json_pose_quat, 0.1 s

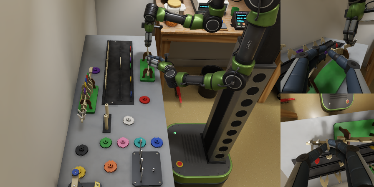R 403 -322 967, 1 17 -99, 4 99 17, 0, tips 0 -6 145, 12 9 146, -12 9 146. L 397 -148 988, 67 -74 -7, -74 -65 -18, 3, tips 0 11 146, 12 -10 147, -12 -10 146. Base. Camera 549 1067 1945, -6 -69 -72, -100 4 5
{"right": {"position": [0.403, -0.322, 0.967], "rotation": [0.005, 0.019, 0.996, 0.084], "gripper": 0.000, "thumb": [0.000, -0.006, 0.145], "index": [0.012, 0.009, 0.146], "middle": [-0.012, 0.009, 0.146]}, "left": {"position": [0.397, -0.148, 0.988], "rotation": [0.218, 0.641, -0.354, 0.645], "gripper": 0.003, "thumb": [0.000, 0.011, 0.146], "index": [0.012, -0.010, 0.147], "middle": [-0.012, -0.010, 0.146]}, "base": [0.000, 0.000, 0.000]}

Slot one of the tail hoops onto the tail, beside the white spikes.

{"right": {"position": [0.402, -0.321, 0.957], "rotation": [0.002, 0.019, 0.996, 0.085], "thumb": [0.000, 0.017, 0.131], "index": [0.012, -0.011, 0.136], "middle": [-0.012, -0.012, 0.135]}, "left": {"position": [0.396, -0.147, 0.980], "rotation": [0.220, 0.648, -0.353, 0.638], "gripper": 0.002, "thumb": [0.000, 0.010, 0.146], "index": [0.012, -0.009, 0.147], "middle": [-0.012, -0.008, 0.146]}}
